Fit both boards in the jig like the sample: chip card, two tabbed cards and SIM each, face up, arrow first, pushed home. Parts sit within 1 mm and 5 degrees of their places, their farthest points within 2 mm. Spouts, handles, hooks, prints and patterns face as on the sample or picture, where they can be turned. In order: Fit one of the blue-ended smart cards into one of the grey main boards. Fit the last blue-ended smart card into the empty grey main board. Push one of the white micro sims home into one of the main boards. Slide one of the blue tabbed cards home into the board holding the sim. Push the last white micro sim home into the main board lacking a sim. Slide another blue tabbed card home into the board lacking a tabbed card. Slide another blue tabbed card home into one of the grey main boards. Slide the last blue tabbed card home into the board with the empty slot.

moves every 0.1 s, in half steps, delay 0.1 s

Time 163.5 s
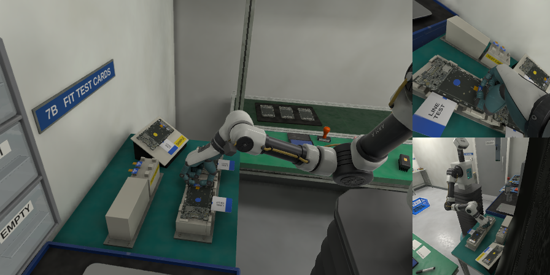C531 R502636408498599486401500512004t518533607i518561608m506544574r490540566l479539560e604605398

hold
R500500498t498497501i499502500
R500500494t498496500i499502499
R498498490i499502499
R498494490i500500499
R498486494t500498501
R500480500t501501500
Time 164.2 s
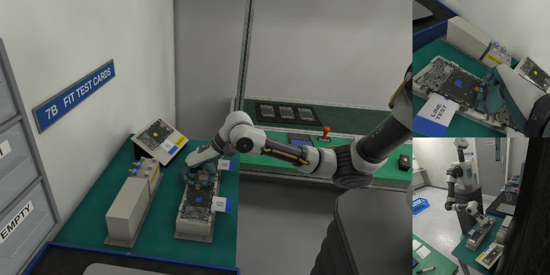C531 R502636407498599486401500512009t516530607i518563608m506544574r490540566l479539560e603606396

R502480504
Rt501502499
hold
Rt501501500
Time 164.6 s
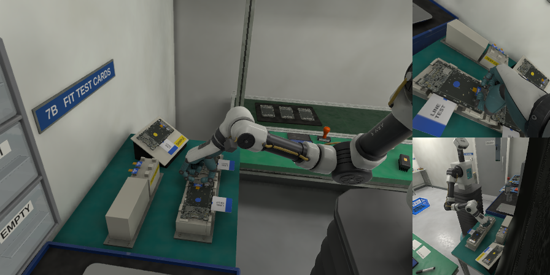C531 R502633407498599486401500512008t517531607i518563607m506544574r490540566l479539560e603604399

hold
R500498496t501501500i500499500
R500502488t501506497i501494497m500500498r500500498l500500499
R503506482t500502499i500498500m500500499r499500500l501500500
R501510482t500508496i501493497m500500498r500500498l500500498
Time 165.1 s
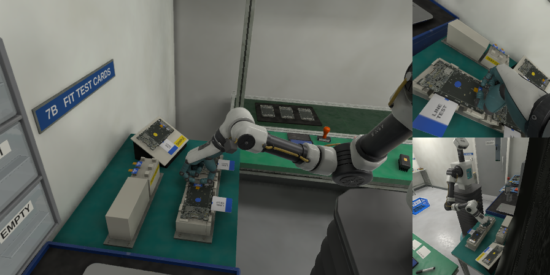C531 R502633406498599486401500512002t518534605i518560606m506544573r490540565l479539559e603605398

R500510488t500498501i500500501m500500501r500500501l500500501
R498508492t501504498i501495498m500500499r500500499l500500499
R500506496t499496502i499503502m500500502r500500501l500500501
Rt499498502r500500501
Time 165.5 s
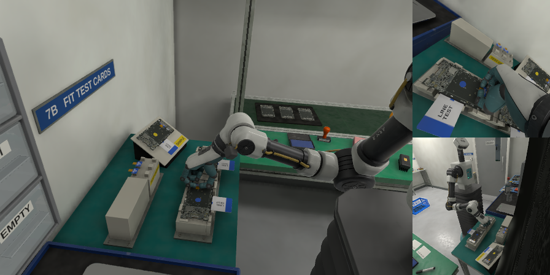C531 R502636404498599486401500512000t518537604i519556606m506544573r490540565l479539559e603607394

R500502498
R500500498
hold
Rt500499501
hold
R500498500
R500498502t501498501
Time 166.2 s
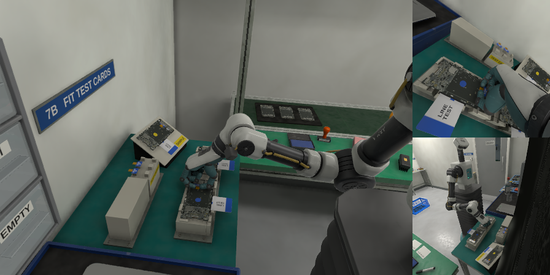C531 R502636404498599486401500512002t517535606i518560607m506544575r490540566l478539560e603607394

R500498504
R500500504t500498501
R500500504
R500498504
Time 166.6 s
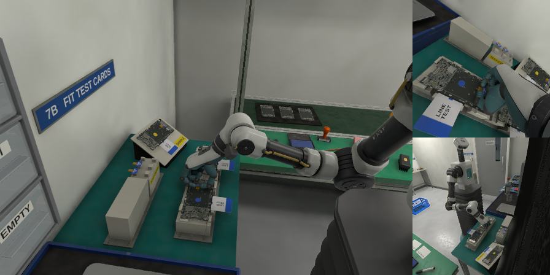C531 R502636405498599486401500512003t519534606i518560607m506544575r490540566l478539560e604606395

Rt499499501
hold
R500500500t498499501
hold
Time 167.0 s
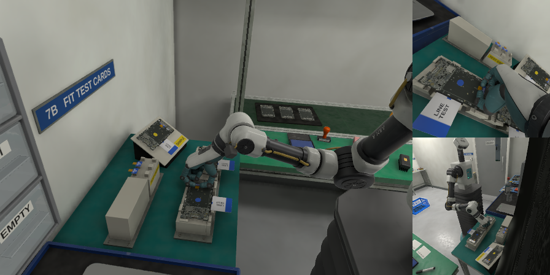C531 R502636406498599486401500512003t518534606i518560607m506544575r490540566l478539560e604606396

hold
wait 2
R500500502
R500500504
R500500506
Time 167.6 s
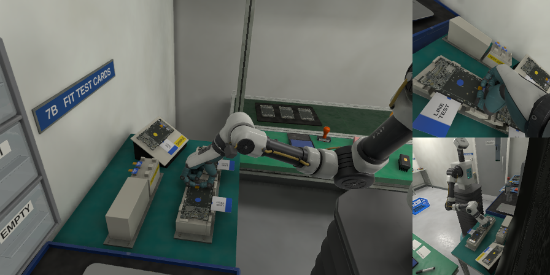C531 R502636406498599486401500512003t518534606i518560607m506544575r490540566l478539560e604606396

hold
R500500504
hold
R500500502
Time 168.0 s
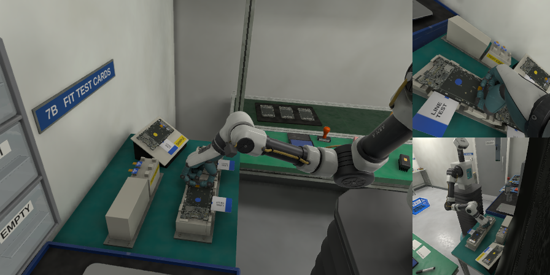C531 R502636407498599486401500512003t518534606i518560607m506544575r490540566l478539560e604605397

hold
hold
R498498498t498496501i499503500
R498494494t498495501i499504501
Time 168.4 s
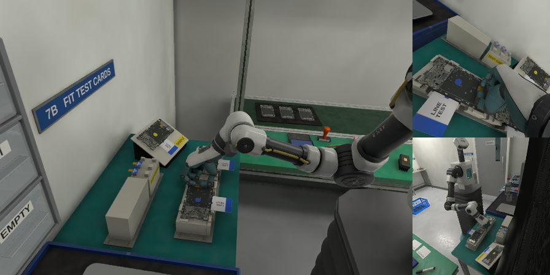C531 R502636407498599486401500512003t518534606i518560607m506544575r490540566l478539560e604605397

R498492492
R498488492i500501500
R500482498t501501500
R500478504
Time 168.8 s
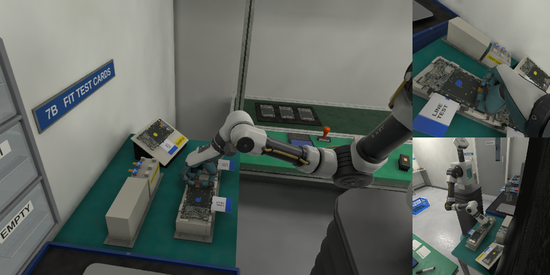C531 R502635406498599486401500512009t516529607i518563608m506544575r490540566l478539560e604606396

Rt502502499i500499500
R500494500
hold
hold
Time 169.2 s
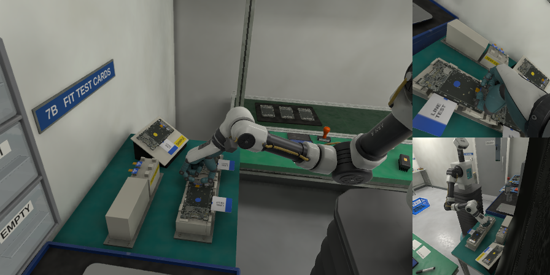C531 R502633407498599486401500512007t518531606i518562608m506544575r490540566l478539560e604604399

R472474501502524500500
R444452502502550502500
R430448502502564502500
R428456502504570502500
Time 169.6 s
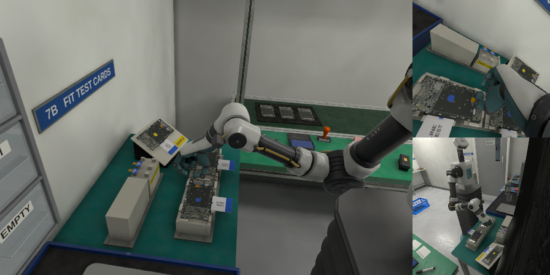C531 R495627408494599487406499534007t518531606i518562608m506544575r490540566l478539560e596607392

R432470500504574502500
R436480500504576502500
R440486500504576502500
R438486500506576502500
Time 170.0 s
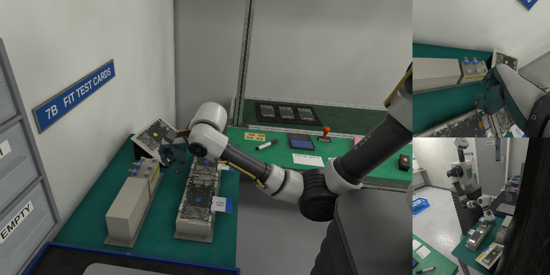C531 R480622409488599494436497577007t518531606i518562608m506544575r490540566l478539560e574608371

R436486500506576502500
R436486498504572502500
R442494498504558502500
R446502500504546502500
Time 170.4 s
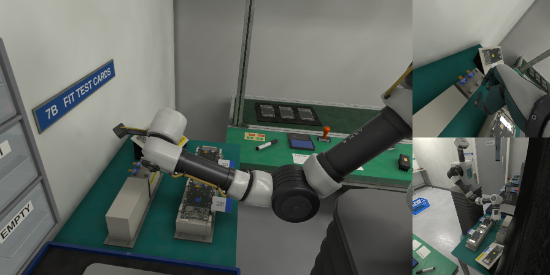C531 R467620410486599504484494598007t518531606i518562608m506544575r490540566l478539560e554598361

R448508500502542504500
R458512501502534504500
R474518499502520502500
R488516500502510500500
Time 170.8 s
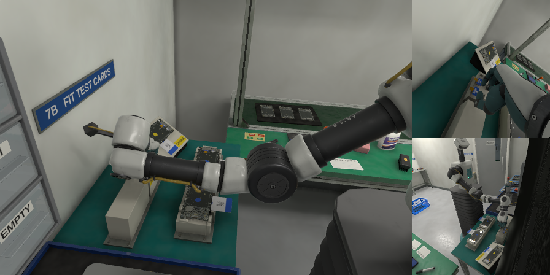C531 R457623410486599509511492599007t518531606i518562608m506544575r490540566l478539560e540585361

R498506498
hold
hold
hold
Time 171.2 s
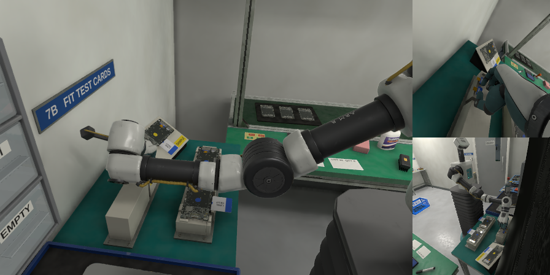C531 R456625411487599510513492599007t518531606i518562608m506544575r490540566l478539560e537582361

hold
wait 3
R498498498
R492502500
R486506500
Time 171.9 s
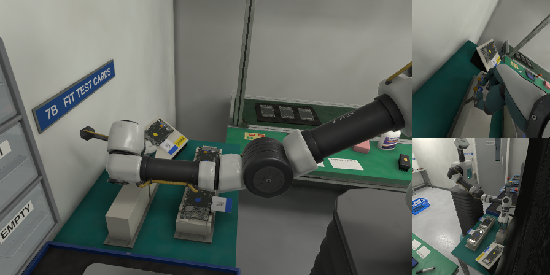C531 R455625411486599510513492599007t518531606i518562608m506544575r490540566l478539560e537581361

R488508500
R492506500
R500504500
R502500498
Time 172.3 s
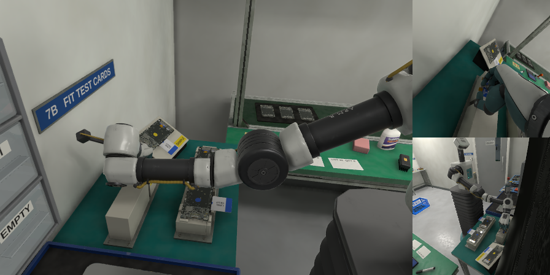C531 R453627411487599510513492599007t518531606i518562608m506544575r490540566l478539560e534577362

hold
hold
Rt500504500i501495500
hold
Ri501495500
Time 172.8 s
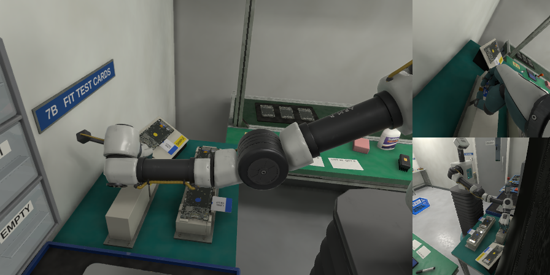C531 R453628411486599510513492599004t518533606i518560608m506544575r490540566l478539560e534577362

Rt499503500i500495500
Ri500495500
Rt500502500i501495500
Rt500499499i500498499m500500499
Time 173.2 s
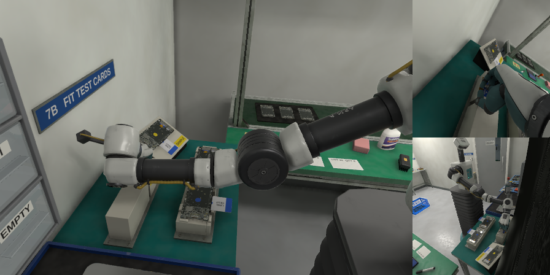C531 R453628411486599510513492599000t517536607i519555609m506543575r490540566l478539560e534577362

Ri500498498m500500497r500500498l501500498
Rt500500498i500499498r500500497
Rt501503499i501498499m500500497l501500497
Ri500498499m500500498r500501498l500501498
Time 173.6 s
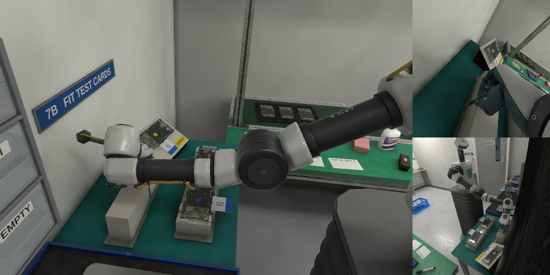C531 R453628411487599510513492599000t517534606i519554608m507544572r490540564l479539558e534577362

hold
hold
R502486498
R504474500498498500500
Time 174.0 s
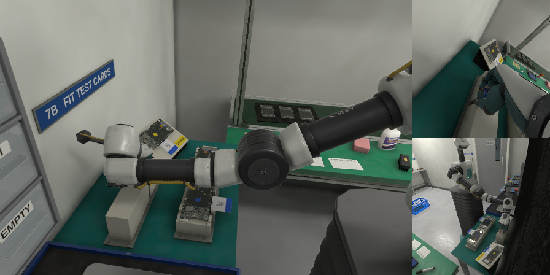C531 R453627411487599510513492599000t518535606i519554608m507544570r490541562l479540556e534577362

R516472509498488500500
R531478517500476500500
R543482523502468502500
R547480528502460502500
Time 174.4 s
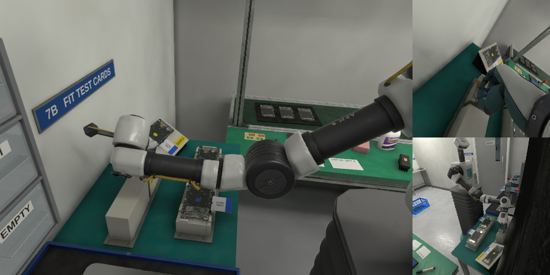C531 R457623414486599508502492600000t518535606i519554608m507544570r490541562l479540556e539584363

R555478534502452502500
R559480536502446502500
R563490538502438502500
R563498538502430500500
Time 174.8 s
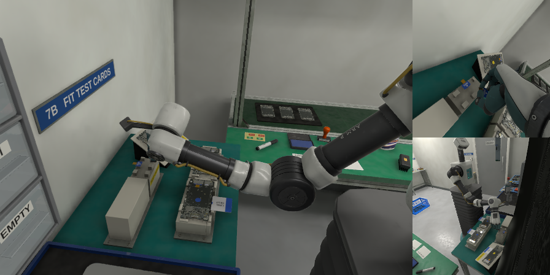C531 R468620421482598503467491594000t518535606i519554608m507544570r490541562l479540556e555598369

R563502538502426500500
R559502536500428502500
R557504536500430502500
R557504536500430502500
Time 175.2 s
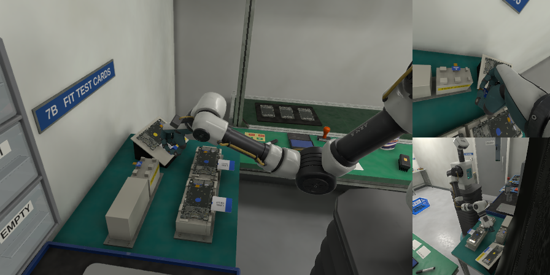C531 R481621429482598494424490564000t518535606i519554608m507544570r490541562l479540556e577604389

R557504534500432502500
R557504534500434502500
R559510536500436502500
R561518540500440500500
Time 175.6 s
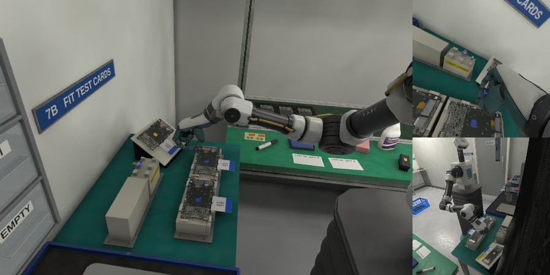C531 R493623436486598488403489520000t518535606i519554608m507544570r490541562l479540556e598592415

R567532544500444500500
R568542546500450502500
R551540534498466502500
R522532513498484502500
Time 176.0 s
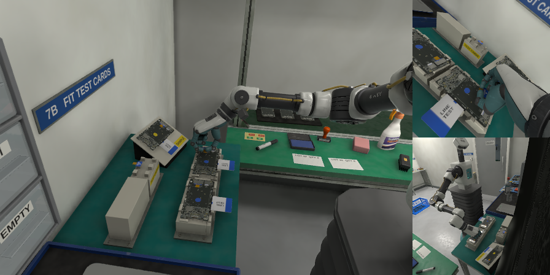C531 R507631445491598484402488482000t518535606i519554608m507544570r490541562l479540556e607576428

R504520500
hold
hold
hold
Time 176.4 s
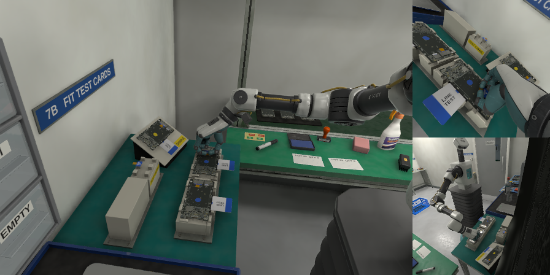C531 R508635446491598482403487478000t518535606i519554608m507544570r490541562l479540556e606577428

R502498500500498500500
R502500504502490504500
R500500506498486506500
R500500504488492502500
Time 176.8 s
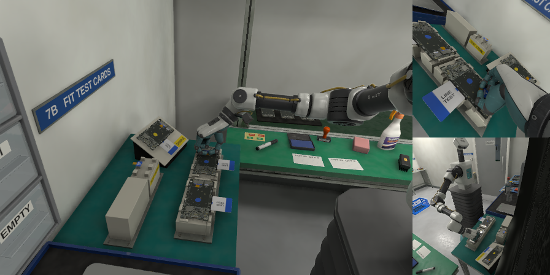C531 R508635447490598482405486473000t518535606i519554608m507544570r490541562l479540556e605577428

R500498502482498497500
R500498502488500498500
R500496502494500498500
R500496500498500492500
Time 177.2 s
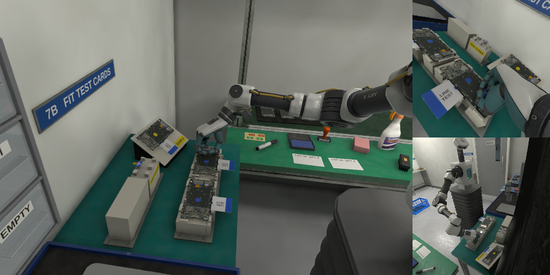C531 R508636447491596473405484473000t518535606i519554608m507544570r490541562l479540556e601578427

R500496500500500486500
R500498498503498484500
R500496498503498484500
R500496498504500486500
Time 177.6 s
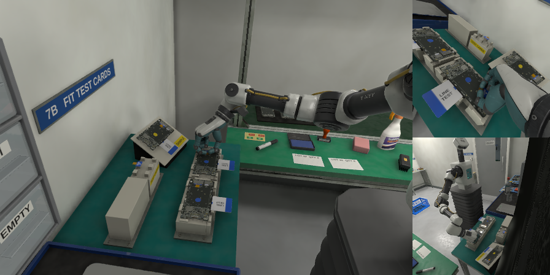C531 R508636448501596473404493472000t518535606i519554608m507544570r490541562l479540556e597579426

R502498498504500494500
R504498498506502510500
R506496498507506520500
R504496498507514516500
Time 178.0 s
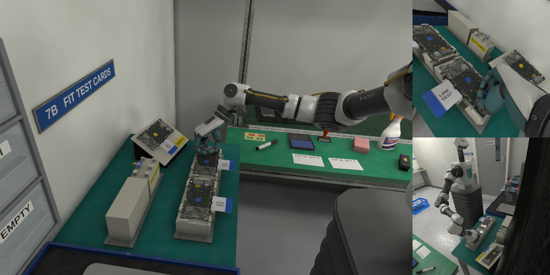C531 R508636448500597477404493473000t518535606i519554608m507544570r490541562l479540556e596580425

R502496498504520508500t499501499m500500499r500500499
R498496498502522502500
R498496498500524498500
R498496500500524498500
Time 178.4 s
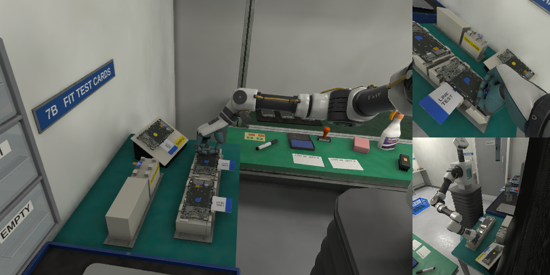C531 R508636448492598480402489486000t517535606i519554608m507544569r490541562l479540556e605577427

R498498500500526498500
R498498500500526498500
R498498500500524498500
R498498502502520498500
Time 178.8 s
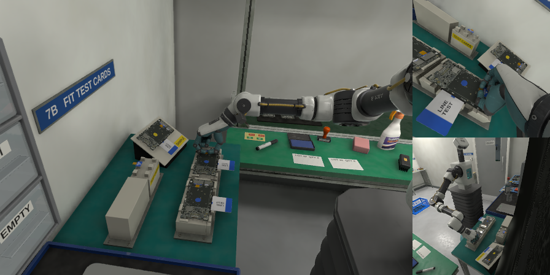C531 R508636449490598481401491505000t517535606i519554608m507544569r490541562l479540556e609577427

R498498502502516500500
R500496500502508500500
hold
hold
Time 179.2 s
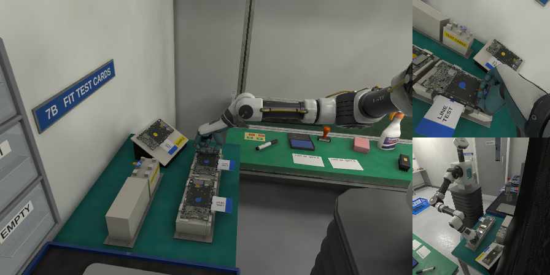C531 R507636450489598483401491514000t517535606i519554608m507544569r490541562l479540556e611578426

R500498498
Rt500501500i500499500
Rt500499500i500501500
Rt500497500i500503500
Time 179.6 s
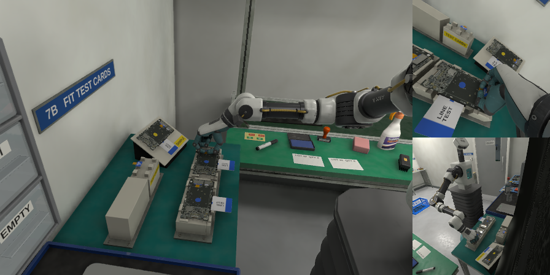C531 R507636450489598484401491514000t517535606i519554608m507544569r490541562l479540556e611578426

Rt500496500i499504500
hold
R500496498
Ri500501500
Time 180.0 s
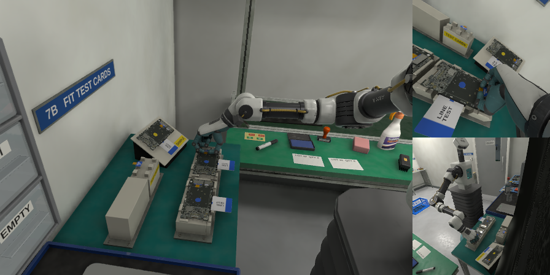C531 R507636450489598484401491514005t517531606i518558608m507544569r490541562l479540556e611578426

hold
R500498496502500492500
R500498496505498482500
R498498496505498484500i500501500
Rt500502500i499502499m500500502r500500502l500500502
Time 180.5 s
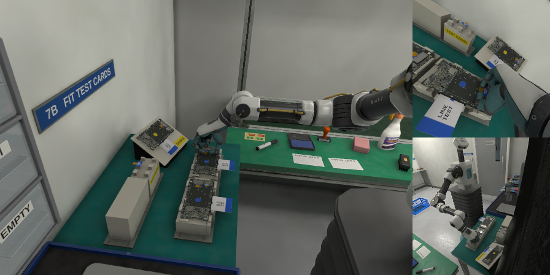C531 R508636450497599485401498513005t517531606i518559608m507544569r490541562l479540556e608580425

R502500500502500498500l500499502
R504498504i500501500m500500502r500499503l500499503
R502498506m500500502r500500502
R502496506m500500502r500500502
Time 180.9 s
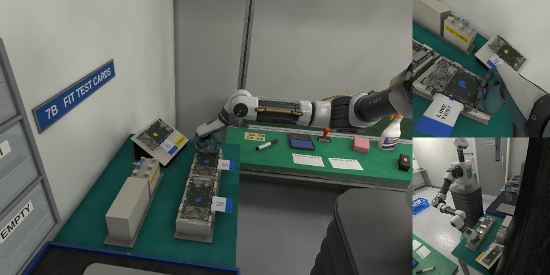C531 R508636450498599486401500513004t517533606i518561608m507544571r490540564l478539559e607581424

R502498506m500500502
R502498506
R500498506
R502498508
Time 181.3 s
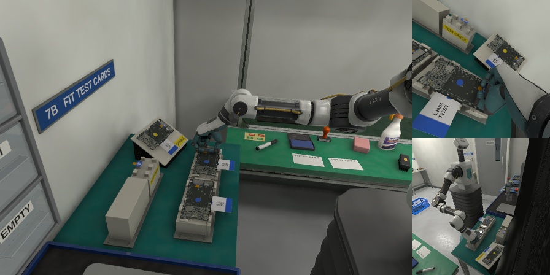C531 R508636452498599486401500512004t517533606i518560608m507543573r490540566l478539559e606581425

Rt500500501
R500498502
hold
Ri499501500
hold
Rt500498500i499503500
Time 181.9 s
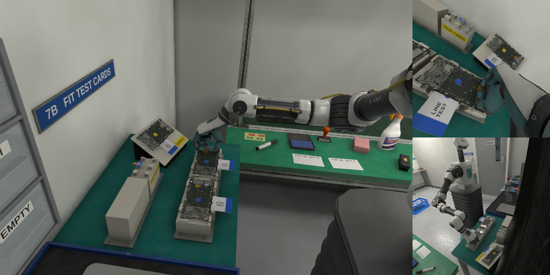C531 R508636453498599486401500512004t518533606i518560608m507543574r490540566l478539559e606580425

R500498498
R500496494t500498501
R498492492i499503501
R498488492
R500484496t500500499i500500501
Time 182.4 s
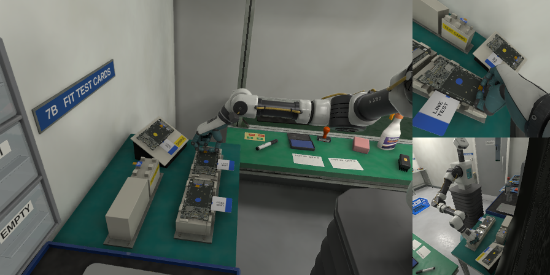C531 R508636452498599487401500513007t518531607i518563608m507543574r490540566l478539559e607580425

R500480502i500499500
R500482504
hold
hold
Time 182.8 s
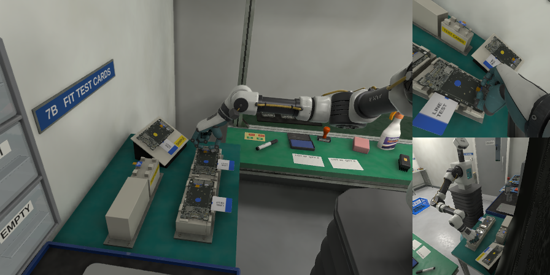C531 R508633453498599487401500513007t518531606i518563608m507543574r490540566l478539559e607578427

R473478477500522500500
R443458458502546500500
R426450447504560502500
R424454445504566504500
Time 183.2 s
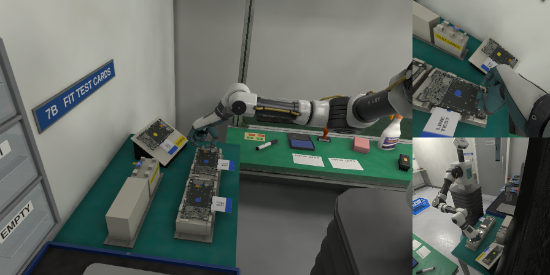C531 R502629449496599487404500528007t518531606i518563608m507543574r490540566l478539559e604584423

R424466445504572504500
R426478447504576504500
R430486450504578502500
R428486448504580502500
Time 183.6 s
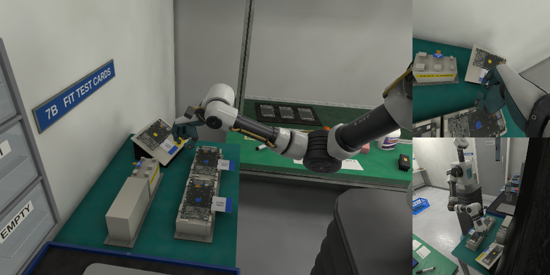C531 R487622439488599493430497571007t518531606i518563608m507543574r490540566l478539559e582600400

R426486445504578502500
R426488443504576502500
R430496446504566500500
R438504452504548500500
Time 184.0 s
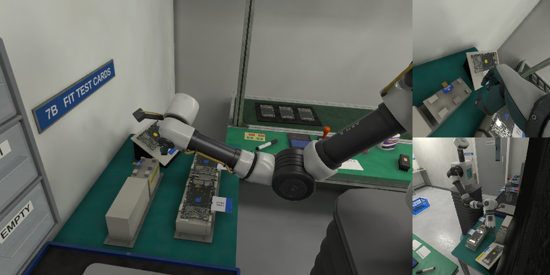C531 R471620429485599502480495598007t518531606i518563608m507543574r490540566l478539559e555597375

R441510458502538502500
R455514466502530502500
R475516479502518502500
R490514488500508500500
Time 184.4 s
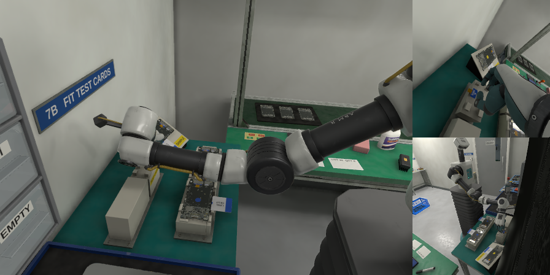C531 R458622420487599509510493599007t518531606i518563608m507543574r490540566l478539559e539584367

hold
R502498498
hold
hold
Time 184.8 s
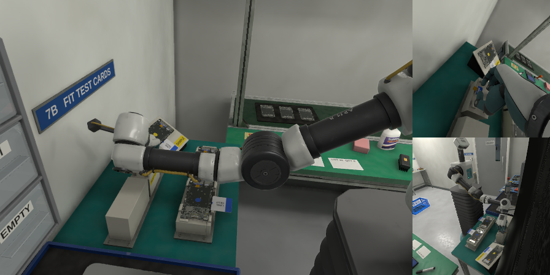C531 R457625419487599509514493599007t518531606i518563608m507543574r490540566l478539559e537581366

hold
R496500498
R492502500
R488504502502500502500
R488508502
